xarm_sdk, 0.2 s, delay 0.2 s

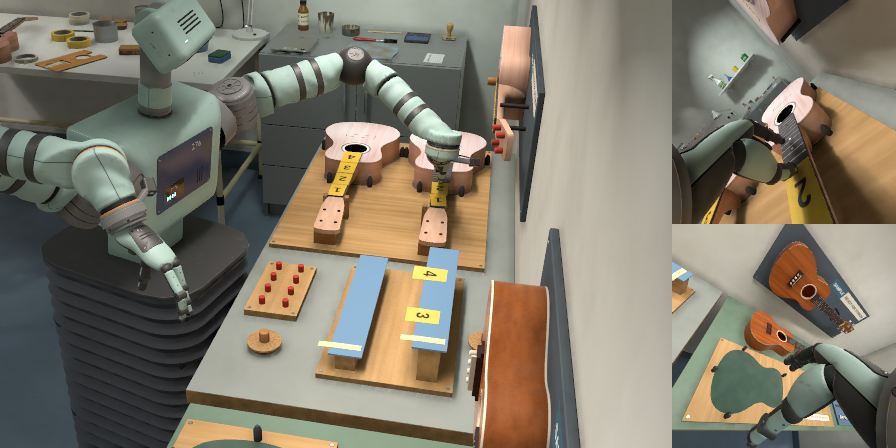R 381 -433 287, 0 0 -100, 97 -25 0, 81, tips 13 -10 103, 18 89 104, 3 90 105. L 478 533 86, -7 20 -98, 39 -90 -21, 13, tips 13 -35 104, 16 -84 106, 6 -37 59. Base. Camera 1005 -1164 934, -38 79 -49, 90 44 2
right.set_servo_cartesian([380.7, -433.3, 287.3, 179.8, -0.1, 75.2])
right.set_gripper_position(850)
right.move_thumb(12.6, -10.3, 103.3)
right.move_index(17.8, 89.0, 104.3)
right.move_middle(3.4, 89.6, 105.3)
left.set_servo_cartesian([477.9, 533.2, 86.0, -167.7, -0.8, 23.2])
left.set_gripper_position(134)
left.move_thumb(12.7, -35.1, 103.9)
left.move_index(16.1, -84.1, 105.8)
left.move_middle(5.5, -36.6, 58.6)
base.move(0.0, 0.0, 0.0)

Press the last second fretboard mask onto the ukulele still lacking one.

right.set_servo_cartesian([381.4, -433.6, 286.7, 179.8, -0.1, 75.2])
left.set_servo_cartesian([492.9, 526.0, 82.6, -167.6, -0.7, 23.2])
left.set_gripper_position(143)
left.move_thumb(12.7, -34.8, 104.3)
left.move_index(16.6, -85.0, 105.9)
left.move_middle(5.5, -36.6, 58.8)
base.move(0.1, 0.0, 0.0)
